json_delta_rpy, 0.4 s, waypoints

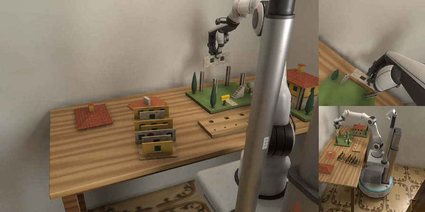R 721 -199 216, 5 -2 -100, 100 7 5, 0, tips 21 57 176, 34 78 177, 9 78 177, -15 61 79, -31 59 72. Base. Camera -460 531 621, 84 -29 -46, -34 -94 -3

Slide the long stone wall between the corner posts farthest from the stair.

{"arm": {"position": {"x": -0.2, "y": 0.2, "z": -7.0}, "rotation": {"roll": -0.3, "pitch": -0.1, "yaw": -0.1}, "thumb": {"thumb_x": 1.2, "thumb_y": 13.6, "thumb_z": -4.7}, "index": {"index_x": -1.3, "index_y": -6.2, "index_z": -2.3}, "middle": {"middle_x": -0.4, "middle_y": -6.6, "middle_z": -3.5}, "ring": {"ring_x": -0.4, "ring_y": 0.5, "ring_z": -0.3}, "little": {"little_x": 0.7, "little_y": -0.1, "little_z": 0.0}}, "base": {"forward": 0.1, "left": 0.0, "turn_left": 0.0}}
